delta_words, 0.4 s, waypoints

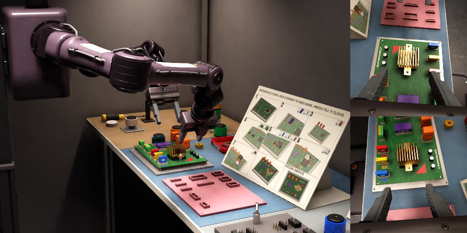R 48 515 1640, -24 78 58, 92 0 38, 54. L -23 500 1813, 24 77 -59, -92 0 -38, 66. Base. Camera 643, 0 26 97, 100 0 0

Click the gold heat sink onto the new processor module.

done
